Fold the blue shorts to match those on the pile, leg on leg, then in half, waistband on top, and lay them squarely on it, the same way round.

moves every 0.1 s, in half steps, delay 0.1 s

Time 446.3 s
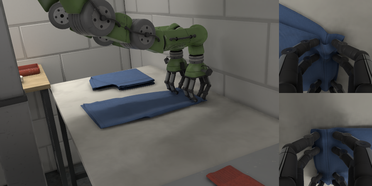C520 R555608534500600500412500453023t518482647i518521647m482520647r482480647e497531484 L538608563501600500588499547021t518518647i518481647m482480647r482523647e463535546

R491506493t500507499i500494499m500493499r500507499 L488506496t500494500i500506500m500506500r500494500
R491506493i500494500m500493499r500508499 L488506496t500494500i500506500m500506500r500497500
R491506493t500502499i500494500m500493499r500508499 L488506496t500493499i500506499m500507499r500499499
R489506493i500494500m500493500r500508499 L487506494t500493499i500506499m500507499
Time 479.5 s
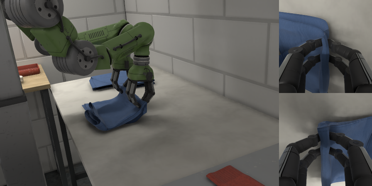C520 R495598504487599494409486461003t518491645i518509645m482509646r482490646e455538447 L476598549487599495591514539001t518507647i518490647m482489645r482508644e409537534

hold
hold
hold
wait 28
R500490500501500497500 L500490500499502498500
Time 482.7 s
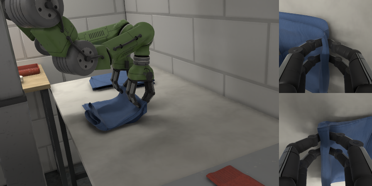C520 R495598504487599494409486461003t518491645i518509645m482509646r482490646e455538447 L476598549487599495591514539001t518507647i518490647m482489645r482508644e409537534

R503482501 L503482501
R504478500501500497500 L505476502499500498500
R504476500501500497500 L505476502501500497500
R504472500500500496500 L505474502501500497500
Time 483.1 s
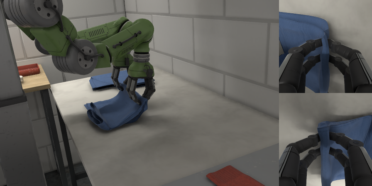C520 R496594504488599495409488461003t518491645i518509645m482509646r482490646e455537447 L477594550488599495591513539001t518507647i518490647m482489645r482508644e410536534

R507470502502500495500 L507470502501500497500
R509470501502500495500 L510468503501500497500
R511468500502500493500 L509468501500500496500
R511468500502500493500 L511468502500500496500
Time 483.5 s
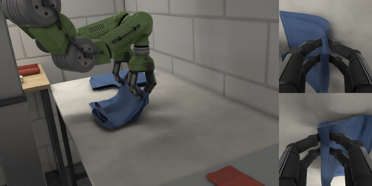C520 R498588505492600497408492461003t518491645i518509645m482509646r482490646e455535447 L479588550490599496592511538001t518507647i518490647m482489645r482508644e411534535

R511466502504500492500 L511466502502500495500
R513466501504500492500 L513466501
R515464501504500492500 L515466501502500495500
R517466500503500490500 L518464502
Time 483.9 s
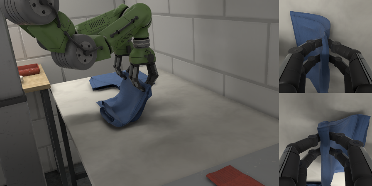C520 R501581505497600499408497461003t518491645i518509645m482509646r482490646e455534447 L482581551494600497592507539001t518507647i518490647m482489645r482508644e413532535

R519464499505500490500 L517464500502500495500
R519466499505500490500 L519464499
R521466499505500490500 L518466497500498496500
R525466497505496490500 L518466497500496496500
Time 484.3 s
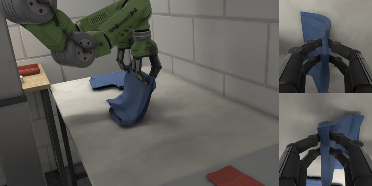C520 R506573505505600503408506461003t518491645i518509645m482509646r482490646e455532447 L487574551497600498592504540001t518507647i518490647m482489645r482508644e416530536

R527466498505494490500 L518468496502494495500
R529468498502492489500 L519468493503492497500
R533470496504490488500i500462473e503498503 L518470491501490497500e513478501
R535470496505488490500e501502502 L517468489501488497500e513476501
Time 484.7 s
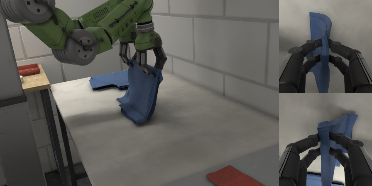C520 R512568505512599506411513456003t518491645i518509645m482509646r482490646e456531447 L491568550499600499590501544001t518507647i518490647m482489645r482508644e419527536

R537472497505486490500 L514470486501486497500
R539472496505484490500 L515472484501484497500
R539472496505484490500 L514474480499482498500
R538474494507482491500 L513474478500480500500
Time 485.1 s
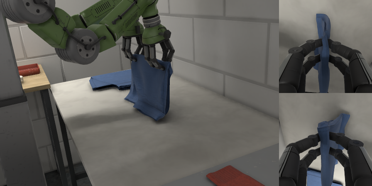C520 R521562505517598511418520447003t518491645i518509645m482509646r482490646e458530449 L494563547500600500584500554000t518507647i518490647m482489645r482508644e422524536

R540476492505480492500 L512474476500480500500i500542469
R541476491505478492500 L513476472500480500500
R541476491505478492500 L512478470499480498500r500465476
R541480491505478492500 L511480466499478498500
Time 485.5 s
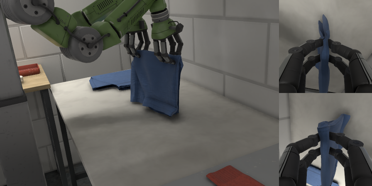C520 R529558504520596518428527436003t518491645i518509645m482509646r482490646e461530451 L497558541500600500576500565000t518507647i518491646m482489645r482508644e425522535

R539482490506478493500 L510480464500478500500
R538482488506478493500 L509482462500476500500
R536482487504478494500 L511482460500476500500
R536484487505478496500 L510484458497478499500
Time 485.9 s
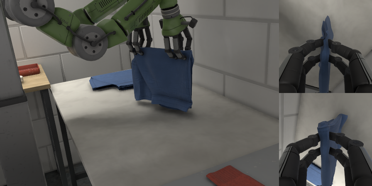C520 R538555502520595524440532427003t518491645i518509645m482509646r482490646e465529452 L500555533500600501564499577000t518507647i518491646m482489645r482508644e428520534

R534484487503478497500 L509484456497478499500
R531486486503478497500 L509486454500478500500
R530486484503478497500 L508486452500478500500
R527486481501478497500 L506488453499478498500
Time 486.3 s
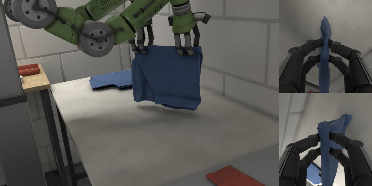C520 R545552499517594530453534419003t518491645i518509645m482509646r482490646e470526453 L502552524500600500551500586000t517507647i518491646m482489645r482508644e431517532

R523488481499480498500 L506488453499478498500
R521490482500482500500 L505490451498480501500
R521490482500482500500 L506490453498482501500
R518490480500482500500 L506490453499484498500
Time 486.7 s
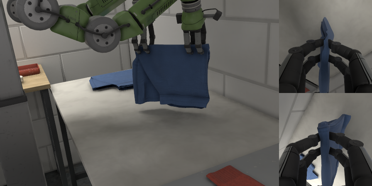C520 R550550495513594532464534413002t518491645i518509645m482509646r482490646e475523453 L504550514500600500538500593000t517507647i518491646m482489645r482508644e434515529

R516490479499484498500 L505492456499484498500
R511492479501486497500 L503492456500486500500
R509494479499488498500 L502492459498488501500
R509492479500490500500 L501492463497490499500
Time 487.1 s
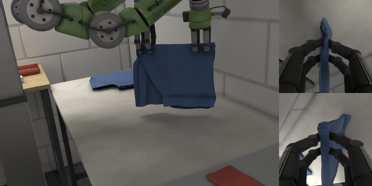C520 R553549491510594533474534410002t518491645i518509645m482509646r482490646e478521453 L506549505500600500528500596000t517507647i518491646m482489645r482508644e437514526

R508492480500492500500 L501496468499492498500
R506494481 L502494471499494498500
R502496482499496498500 L502496476i500542470
R500496489 L500496487
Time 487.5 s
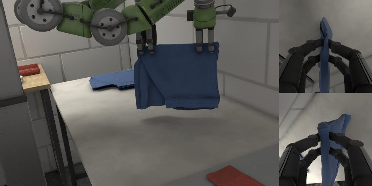C520 R555548487509594533478534409002t518491645i518509645m482509646r482490646e480520452 L507548499500600500524500597000t517507647i518491646m482489645r482508644e439514524

hold
hold
hold
L496498501500498500500
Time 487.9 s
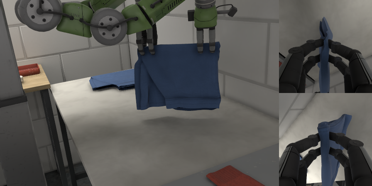C520 R555548486509594533478534409002t518491645i518509645m482509646r482490646e480519452 L507548498500600500524500597000t517507647i518491646m482489645r482508644e439514523

hold
hold
hold
hold
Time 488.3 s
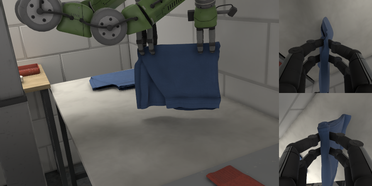C520 R555548486509594533478534409002t518491645i518509645m482509646r482490646e480519452 L507548498500600500523500597000t517507647i518491646m482489645r482508644e439514523

hold
hold
hold
hold
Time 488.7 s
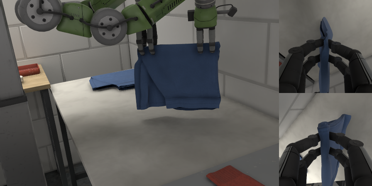C520 R555548486509594533478534409002t518491645i518509645m482509646r482490646e480519452 L507548498500600500524500597000t517507647i518491646m482489645r482508644e439514523

hold
hold
hold
hold
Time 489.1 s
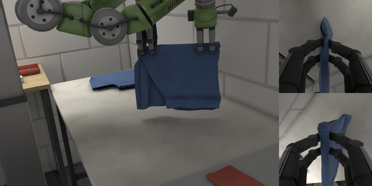C520 R555548486509594533478534409002t518491645i518509645m482509646r482490646e480519452 L507548498500600500524500597000t517507647i518491646m482489645r482508644e439514523

hold
hold
hold
hold
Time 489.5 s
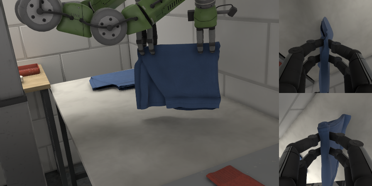C520 R555548486509594533478534409002t518491645i518509645m482509646r482490646e480519452 L507548498500600500524500597000t517507647i518491646m482489645r482508644e439514523

hold
hold
hold
hold
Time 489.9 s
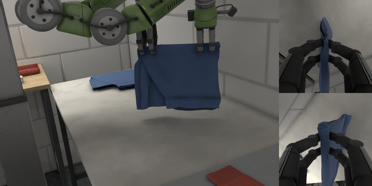C520 R555548486509594533478534409002t518491645i518509645m482509646r482490646e480519452 L507548498500600500524500597000t517507647i518491646m482489645r482508644e439514523

hold
hold
hold
hold
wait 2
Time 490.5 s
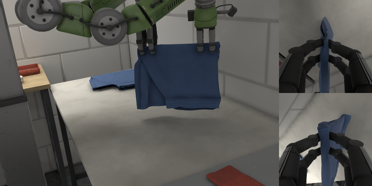C520 R555548486509594533478534409002t518491645i518509645m482509646r482490646e480519452 L507548498500600500524500597000t517507647i518491646m482489645r482508644e439514523

hold
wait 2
B500501502
B501506510
B502513523
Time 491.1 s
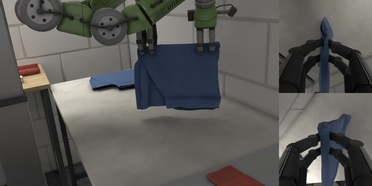C520 R555548488508594533479534409002t518491645i518509645m482509646r482490646e480519453 L507548499500600500523500597000t517507647i518491646m482489645r482508644e439514524

R496496506500500500500 B503520538
R495496510 B504526551
R495496508 B505532562
B505537570
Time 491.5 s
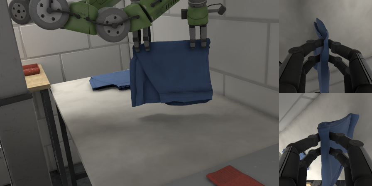C520 R547548522502594534494534406002t518491645i518509645m482509646r482490646e480519472 L498548526500600500507500600000t517507647i518491646m482489645r482508644e429514537

B505540575
Rt500526484 B505541579
B505541579
B505539576
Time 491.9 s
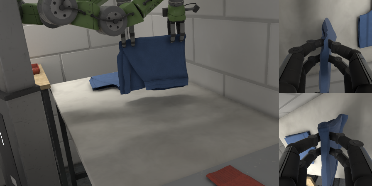C520 R531548561496594534512534407002t519491645i518509645m482509646r482490646e474519501 L482548555500600500487500599000t517507647i518491646m482489645r482508644e410514554

B505537570
B505532562
B504526551
B503520539
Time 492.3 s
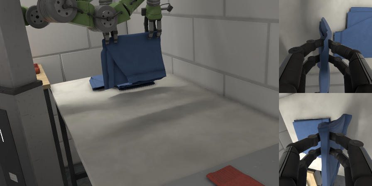C520 R507548597490594532530534411002t519491645i518509645m482509646r482490646e464519525 L461548581500600500468501595000t517507647i518491646m482489645r482508644e392514565

B502513525
B501505511
hold
hold
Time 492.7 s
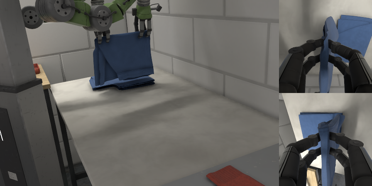C520 R503548601489594532533534412002t519491645i518509645m482509646r482490646e461519530 L457548584500600500465500594000t517507647i518491646m482489645r482508644e387514567

hold
hold
hold
hold
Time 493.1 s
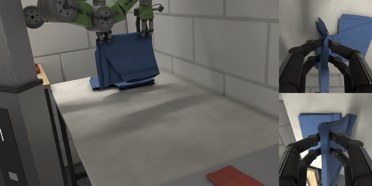C520 R504548601488594532533534412002t519491645i518509645m482509646r482490646e461519530 L458548584500600500465500594000t517507647i518491646m482489645r482508644e388514567

hold
hold
hold
hold
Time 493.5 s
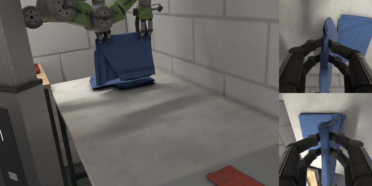C520 R504548601488594532533534412002t519491645i518509645m482509646r482490646e461519530 L458548584500600500465500594000t517507647i518491646m482489645r482508644e388514567

R497498499
hold
hold
hold
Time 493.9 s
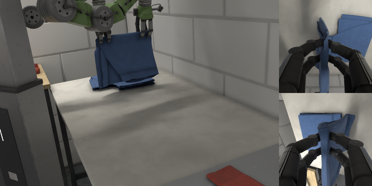C520 R504548601488594532533534412002t519491645i518509645m482509646r482490646e461519530 L458548584500600500465500594000t517507647i518491646m482489645r482508644e388514567

hold
L497498499
hold
hold
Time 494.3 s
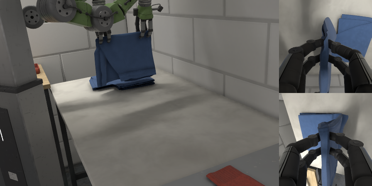C520 R504548601488594532533534412002t519491645i518509645m482509646r482490646e461519530 L458548584500600500465500594000t517507647i518491646m482489645r482508644e388514567

hold
hold
hold
hold
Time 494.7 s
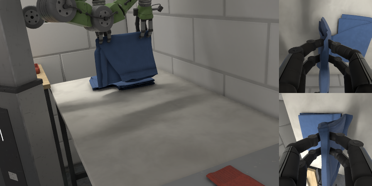C520 R504548601488594532533534412002t519491645i518509645m482509646r482490646e461519530 L458548584500600500465500594000t517507647i518491646m482489645r482508644e388514567

hold
hold
hold
hold
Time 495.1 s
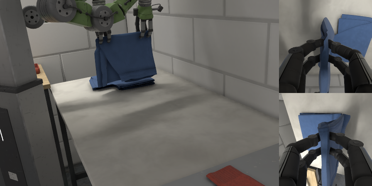C520 R504548601488594532533534412002t519491645i518509645m482509646r482490646e461519530 L458548584500600500465500594000t517507647i518491646m482489645r482508644e388514567

hold
hold
hold
hold
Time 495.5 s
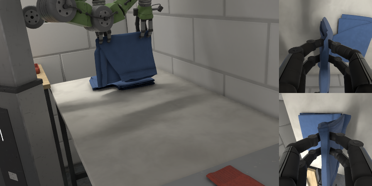C520 R504548601488594532533534412002t519491645i518509645m482509646r482490646e461519530 L458548584500600500465500594000t517507647i518491646m482489645r482508644e388514567

hold
hold
hold
hold
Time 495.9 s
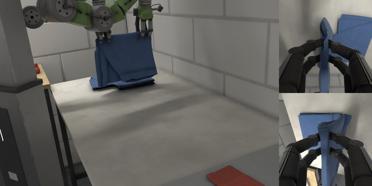C520 R504548601488594532533534412002t519491645i518509645m482509646r482490646e461519530 L458548584500600500465500594000t517507646i518491646m482489645r482508644e388514567

hold
hold
hold
hold
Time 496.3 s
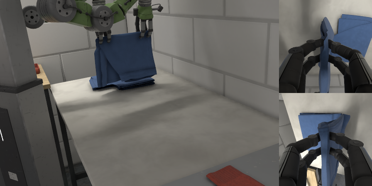C520 R504548601488594532533534412002t519491645i518509645m482509646r482490646e461519530 L458548584500600500465500594000t517507646i518491646m482489645r482508644e388514567

hold
hold
hold
hold
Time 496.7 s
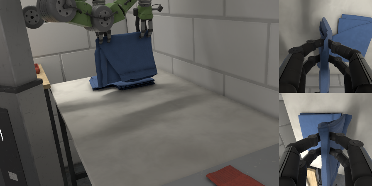C520 R504548601488594532533534412002t519491645i518509645m482509646r482490646e461519530 L458548584500600500465500594000t517507646i518491646m482489645r482508644e388514567

hold
hold
hold
hold
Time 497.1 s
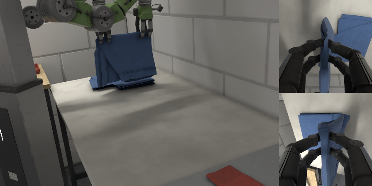C520 R504548601488594532533534412002t519491645i518509645m482509646r482490646e461519530 L458548584500600500465500594000t517507647i518491646m482489645r482508644e388514567

hold
hold
hold
hold
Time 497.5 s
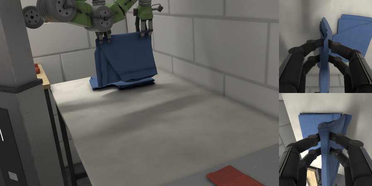C520 R504548601488594532533534412002t519491645i518509645m482509646r482490646e461519530 L458548584500600500465500594000t517507646i518491646m482489645r482508644e388514567

hold
hold
hold
hold
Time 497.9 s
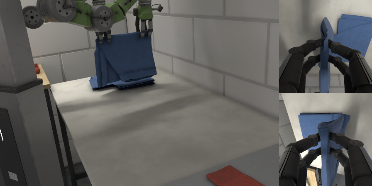C520 R504548601488594532533534412002t519491645i518509645m482509646r482490646e461519530 L458548584500600500465500594000t517507646i518491646m482489645r482508644e388514567

hold
hold
hold
hold
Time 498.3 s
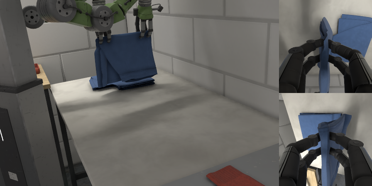C520 R504548601488594532533534412002t519491645i518509645m482509646r482490646e461519530 L458548584500600500465500594000t517507646i518491646m482489645r482508644e388514567

hold
hold
hold
hold
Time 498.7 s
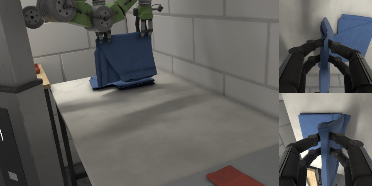C520 R504548601488594532533534412002t519491645i518509645m482509646r482490646e461519530 L458548584500600500465500594000t517507646i518491646m482489645r482508644e388514567

hold
hold
hold
R497506499 L496506500
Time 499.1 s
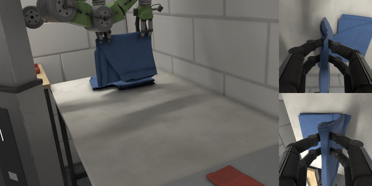C520 R504548601488594532533534412002t519491645i518509645m482509646r482490646e461519530 L458548584500600500465500594000t517507646i518491646m482489645r482508644e388514567

R496514500498498501500 L496512500500498500500
R496520501 L496518500
R495518504 L495518504e496510500
R494520507499500498500 L492520507e490506502
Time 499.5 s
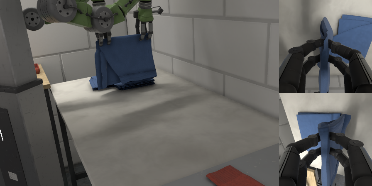C520 R504552601487594531533534412002t519491645i518509645m482509646r482490646e461521530 L457552584500600500464500593000t517507646i518491646m482489645r482508644e387516567

R492518512 L492520512
R489520517497500499500 L489520517
R489518523497500499500 L487520522e493506505
R488518526497500497500 L486520526e491500503
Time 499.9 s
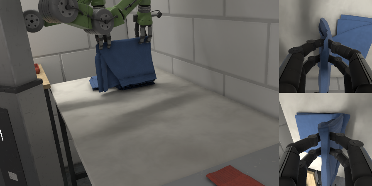C520 R502556605488595529533532411002t519491645i518509645m482509646r482490646e461523532 L456556588500600500464500593000t517507646i518491646m482489645r482507644e386518568

R485516529 L485520529e488500507
R484518532499500498500 L485518529
R485518533497500499500 L484518532
R485520533 L484520532
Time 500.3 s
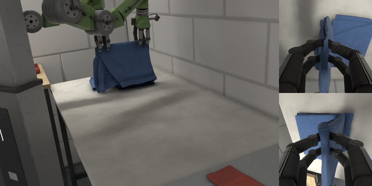C520 R499561612489596527534529411002t519491645i518509645m482509646r482490646e462524536 L453561595500600500464500593000t517507646i518491646m482489645r482507644e384519569

R485520533497500499500 L483522534
R485522533497500499500 L485522533
R485520533497500497500 L483522534
R483522534 L485522533
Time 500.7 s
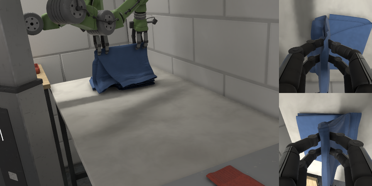C520 R497565619490596525534527410002t519491645i518509645m482509646r482490646e462524540 L451565601500600500464500593000t517507646i518491646m482489645r482507644e382521571

R485524533499500498500 L483524534
R485526533497500499500 L483526534
R485526533497500497500 L485528533
R485526535 L485528533
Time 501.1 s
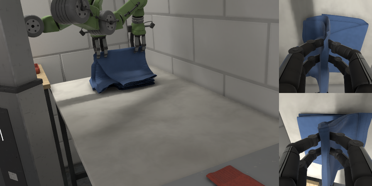C520 R494571626491597522534524409002t519491645i518509645m482509646r482490646e462525546 L448571609500600500464500593000t517507646i518491646m482489645r482507644e381524573

R485528535497500499500 L485528533
R485528533497500499500 L484528532
R485526533497500497500 L484528532
R484528532 L484528532
